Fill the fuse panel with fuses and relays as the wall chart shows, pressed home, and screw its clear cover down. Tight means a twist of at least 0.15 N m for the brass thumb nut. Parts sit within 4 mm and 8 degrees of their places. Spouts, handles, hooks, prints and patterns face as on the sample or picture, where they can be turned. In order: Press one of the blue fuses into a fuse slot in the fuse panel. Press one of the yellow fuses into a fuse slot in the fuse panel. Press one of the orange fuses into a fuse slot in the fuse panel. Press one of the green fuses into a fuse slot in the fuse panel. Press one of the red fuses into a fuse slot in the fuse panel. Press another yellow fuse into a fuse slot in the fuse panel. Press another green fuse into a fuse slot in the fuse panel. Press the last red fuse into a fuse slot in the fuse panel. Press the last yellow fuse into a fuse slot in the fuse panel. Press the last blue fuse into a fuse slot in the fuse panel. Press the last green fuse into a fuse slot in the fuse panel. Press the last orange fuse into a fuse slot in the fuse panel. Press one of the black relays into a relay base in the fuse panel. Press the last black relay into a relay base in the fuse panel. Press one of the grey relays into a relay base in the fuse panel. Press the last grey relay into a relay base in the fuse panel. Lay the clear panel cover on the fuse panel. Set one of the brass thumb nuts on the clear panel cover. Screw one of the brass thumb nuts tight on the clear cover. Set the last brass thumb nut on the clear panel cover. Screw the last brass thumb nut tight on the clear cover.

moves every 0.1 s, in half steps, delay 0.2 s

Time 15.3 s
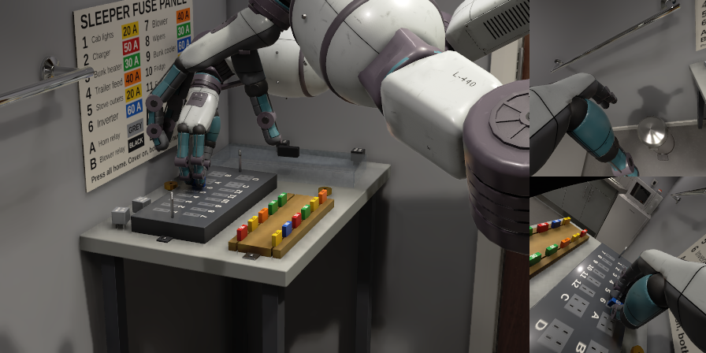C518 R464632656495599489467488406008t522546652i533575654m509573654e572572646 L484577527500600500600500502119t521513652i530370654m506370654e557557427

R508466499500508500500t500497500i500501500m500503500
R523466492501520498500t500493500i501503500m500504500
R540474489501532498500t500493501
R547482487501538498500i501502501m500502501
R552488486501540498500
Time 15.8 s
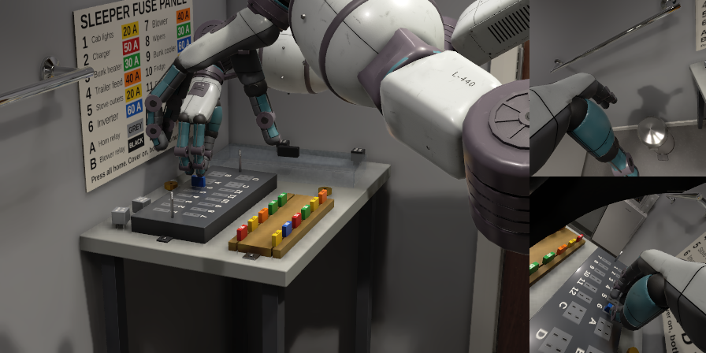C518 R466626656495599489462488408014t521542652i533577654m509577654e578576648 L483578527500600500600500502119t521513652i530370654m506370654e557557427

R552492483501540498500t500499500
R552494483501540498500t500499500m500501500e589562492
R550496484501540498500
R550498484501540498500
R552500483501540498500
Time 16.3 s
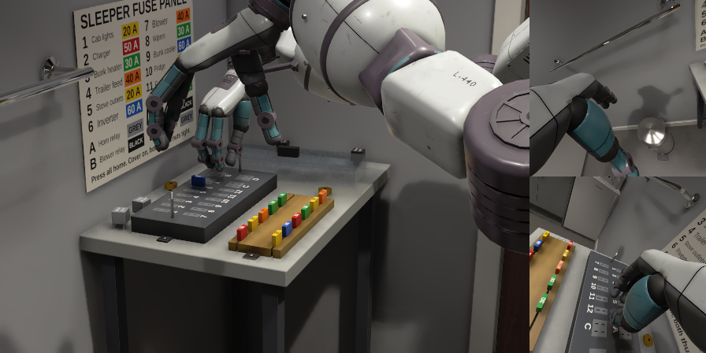C518 R478623652493600493433490426021t521537653i534579655m509579655e601594649 L484578527500600500600500502119t521513652i530370654m506370654e557557427

R552500483501540498500
R552500483502540497500
R552502483502540497500e562540468
R550504482501540496500
R549504483500540497500
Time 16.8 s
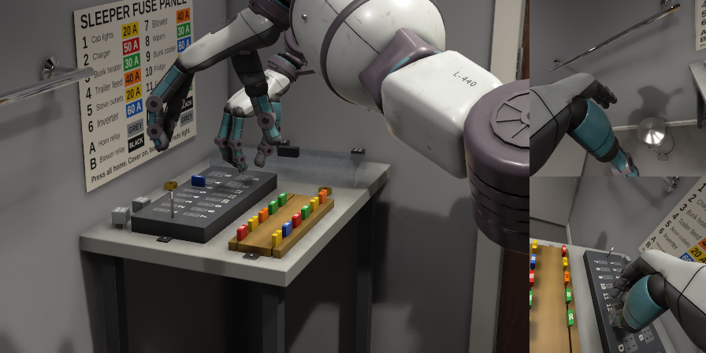C518 R491622649493600497411492455022t521537653i534579655m509580655e621606645 L484578527500600500600500502119t521513652i530370654m506370654e557557427

R549504483501540498500
R550506484502540497500
R550508484501538496500
R549508483501538496500
R547510482501540496500e535530437
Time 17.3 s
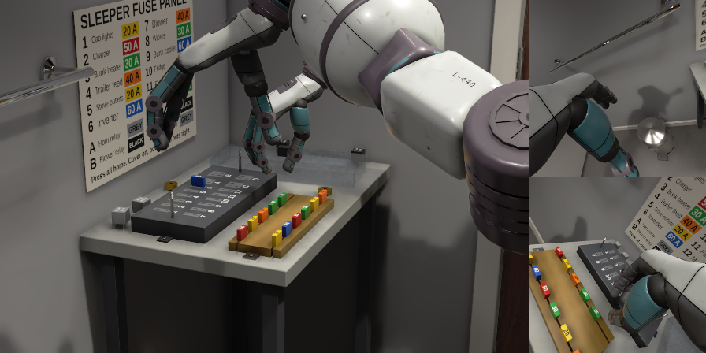C518 R504623645494600499401494489022t521537653i534579655m509580655e635615635 L484578527500600500600500502119t521513652i530370654m506370654e557557427

R548514485501540496500
R546516484501540496500
R542520486501536496500
R535518486500532497500
R525516493500522497500
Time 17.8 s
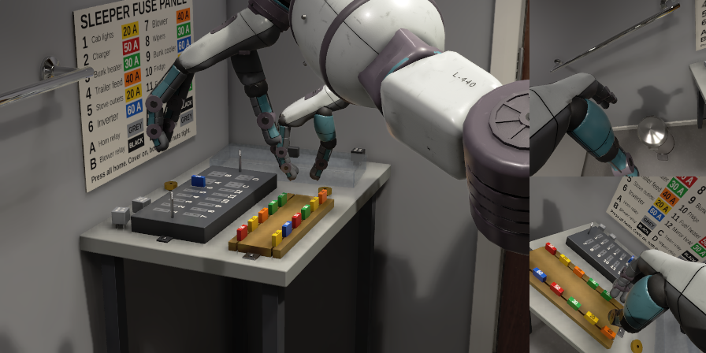C518 R516626641497600500403497523022t521537653i534579655m509580655e645622620 L484578527500600500600500502119t521513652i530370654m506370654e557557427

R511508495
R503504500501502498500
hold
hold
R495510487
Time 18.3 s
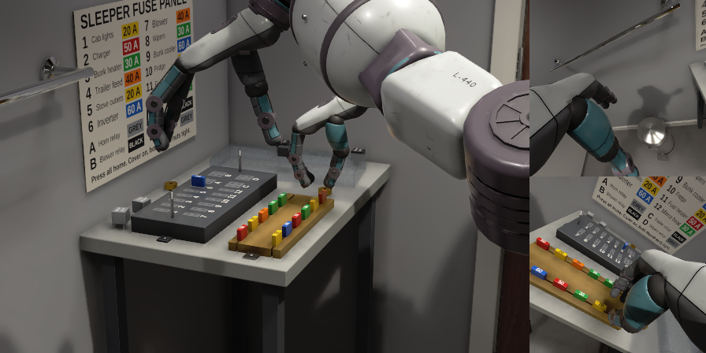C518 R521628639498600500408498539022t521537653i534579655m509580655e649624612 L484578527500600500600500502119t521513652i530370654m506370654e557557427

R489518475e503498507
R488526472e510494524
R491528481t500501500i500498500m500498500e511494523
R497528490t501500500i500499500m500499500e509498504
R498522496500500500500t501506499i499496499m500497499e506500495
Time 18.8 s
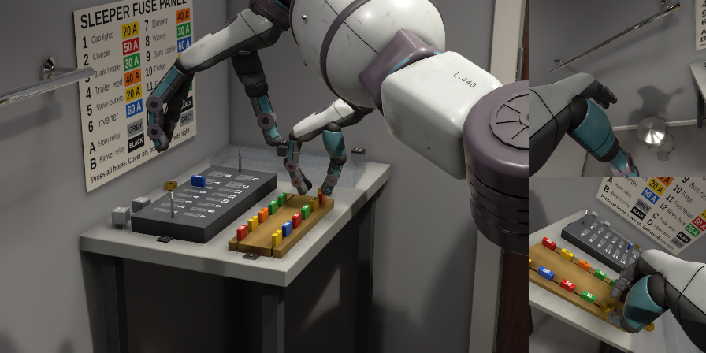C518 R520631635499600500408499539022t521537653i534579655m509580655e649624614 L484578527500600500600500502119t521513652i530370654m506370654e557557427

R500514500t500500501i500499500m500499500e504500498
Rt500501500i500499500m500499500
Rt500508498i500495499m500495499
Rt500501500i500499500m500499500
Rt500502501i500497501m500497501
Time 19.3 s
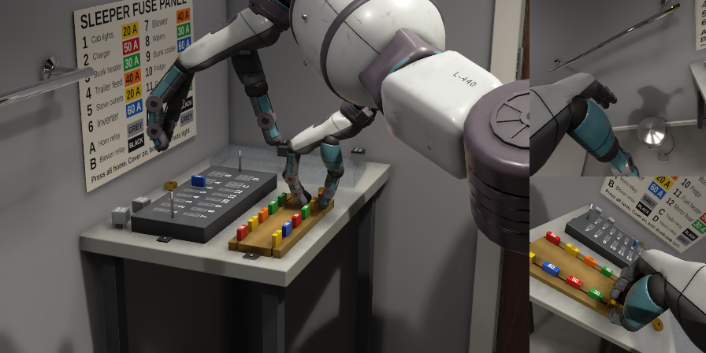C518 R519636634499600501408499539017t522539653i534576655m509577654e651623614 L484578527500600500600500502119t521513652i530370654m506370654e557557427

Ri500497501m500497501
Rt500503500i500494500m500495500
Rt500505500i500493500m500494500
Rt500503500i500494500m500495500
Rt500505498i499497498m500498498
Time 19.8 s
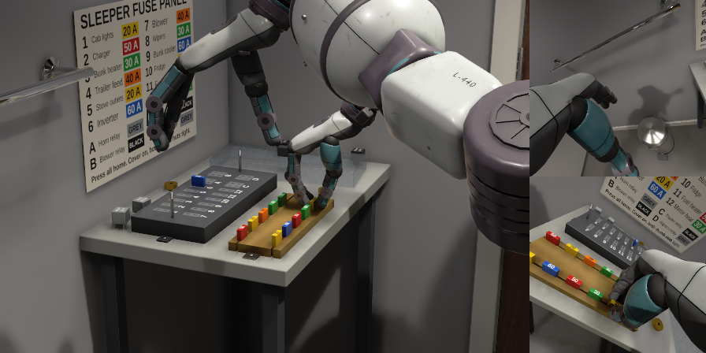C518 R519636634499600501408499539007t522543653i534570655m509572655e651623614 L484578527500600500600500502119t521513652i530370654m506370654e557557427

Rt501515494i498493496m500495496
Rt503525491i497489495m499491495
Rt503525491i497488495m499489495
Ri497487495
hold
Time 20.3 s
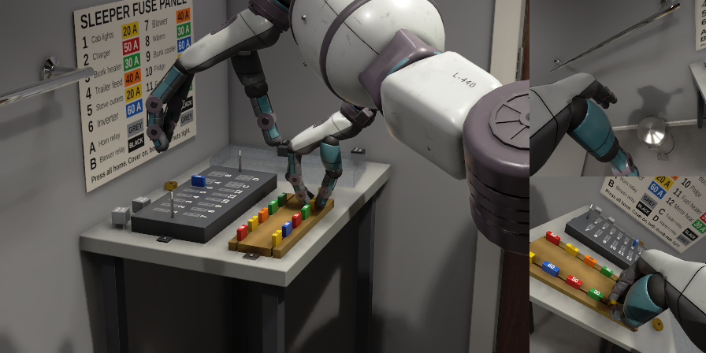C518 R519636634499600500408499539003t521545653i533568655m509570654e651624614 L484578527500600500600500502119t521513652i530370654m506370654e557557427

hold
R498484499
R494466501500498500500
R482458504500484500500
R470464508500470500500
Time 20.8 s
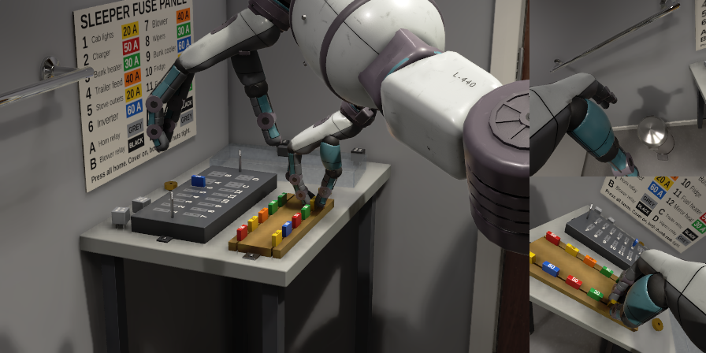C518 R519635634499600500408499539002t521546653i533568655m509569654e651623614 L484578527500600500600500502119t521513652i530370654m506370654e557557427

R459470513500462500500
R452474515499460502500
R450480516499458502500
R448484514497458500500
R448488514497460500500
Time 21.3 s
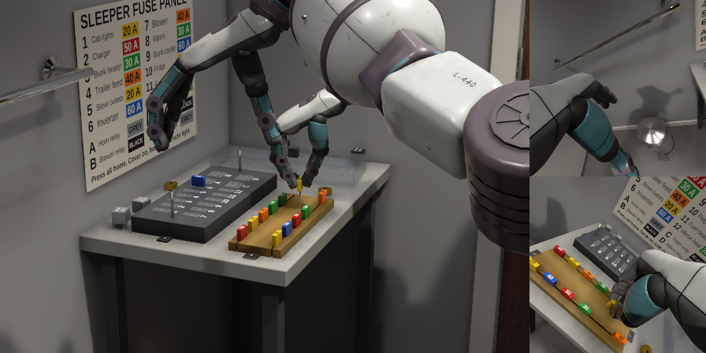C518 R510626636498600501401498513002t521546653i533568655m509569654e640617630 L484578527500600500600500502119t521513652i530370654m506370654e557557427

R446488513499460502500
R445492515499460502500
R445492515499460502500
R447494516499460502500
R447494516499460502500e437464526
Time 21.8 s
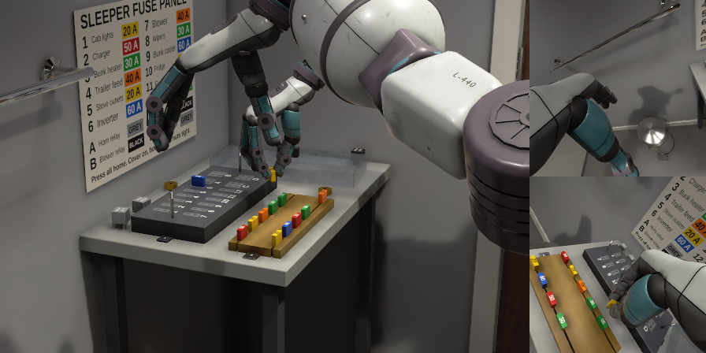C518 R498623639498600500402498481002t521546653i533568655m509569654e630610641 L484578527500600500600500502119t521513652i530370654m506370654e557557427

R445496515499460502500
R445498515497460500500
R445500515497460500500
R445498515499460502500
R447498516499460502500
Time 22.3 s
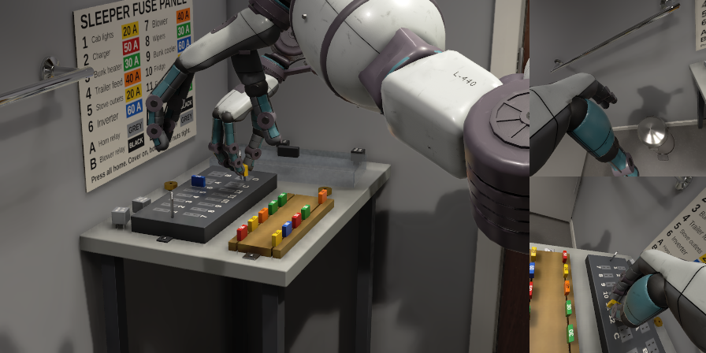C518 R484622643498600499415498448002t521546653i533568655m509569654e613600649 L484578527500600500600500502119t521513652i530370654m506370654e557557427

R448500514499460502500
R448504514499460502500
R446506513499460502500
R446508513500462500500
R452512512500464500500
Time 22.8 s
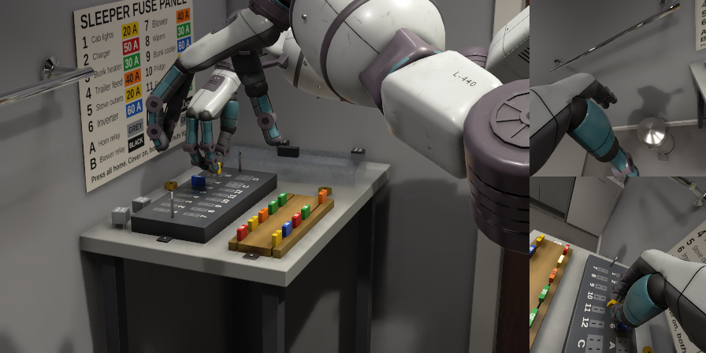C518 R471622647498600497438496421002t521546653i533568655m509569654e593588650 L484578527500600500600500502119t521513652i530370654m506370654e557557427

R467520508500474500500
R484526506
R496520502502496501500
hold
R500498500
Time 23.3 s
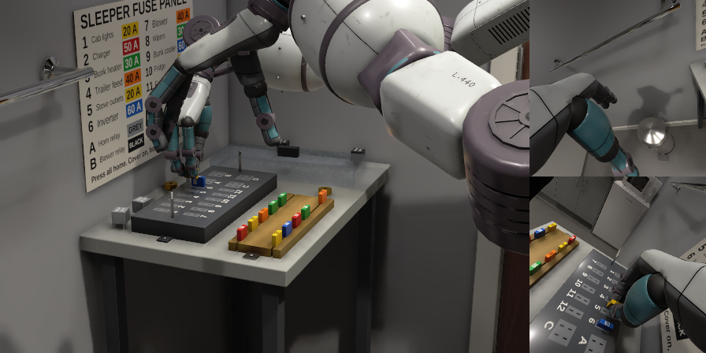C518 R461626649499600496460495408002t521546653i533568655m509569654e574574646 L483578527500600500600500502119t521513652i530370654m506370654e557557427

hold
hold
hold
R500504500499508502500
R502510501499514502500
